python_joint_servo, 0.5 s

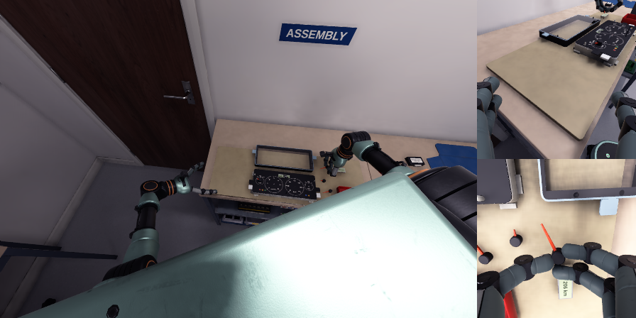R joints -12 49 76 51 -66 16, 343 -564 51, 4 -2 -100, 89 -45 5, 2, tips 0 -11 130, 12 13 132, -12 2 130. L joints 11 -4 57 66 -71 -16, 478 -6 78, 15 -89 -42, -99 -16 0, 126, tips 0 75 145, 12 -74 147, -12 -74 147. Torso joints 933. Base. Head -20 60. Camera 115 -26 828, 47 -17 -87, -34 -94 0
right.servo_j([-0.214, 0.848, 1.325, 0.889, -1.151, 0.274])
right.gripper.move(0.002)
right.move_thumb(0.000, -0.011, 0.130)
right.move_index(0.012, 0.013, 0.132)
right.move_middle(-0.012, 0.002, 0.130)
left.servo_j([0.194, -0.063, 0.991, 1.154, -1.238, -0.285])
left.gripper.move(0.126)
left.move_thumb(0.000, 0.075, 0.145)
left.move_index(0.012, -0.074, 0.147)
left.move_middle(-0.012, -0.074, 0.147)
torso.move(0.933)
base.move(0.000, 0.000, 0.000)
head.move(-0.350, 1.046)

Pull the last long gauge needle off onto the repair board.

right.servo_j([-0.127, 0.760, 1.156, 0.835, -1.106, 0.169])
right.gripper.move(0.000)
right.move_thumb(0.000, -0.008, 0.128)
right.move_index(0.012, 0.007, 0.129)
right.move_middle(-0.012, 0.002, 0.129)
left.servo_j([0.193, -0.063, 0.991, 1.154, -1.238, -0.285])
head.move(-0.349, 1.046)
